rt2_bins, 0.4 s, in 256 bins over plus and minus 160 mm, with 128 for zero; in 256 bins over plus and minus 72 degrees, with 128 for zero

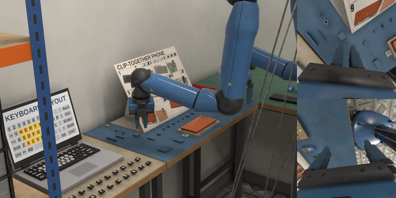R 293 -214 66, 0 0 -100, -100 3 0, 94. L 465 257 65, 25 -26 -93, -71 -71 1, 20. Base. Camera -528 1428 706, 60 -73 -33, -78 -62 -3

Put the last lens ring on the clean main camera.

0 128 128 128 128 128 128 0 194 130 121 121 121 128 201 128 128 128
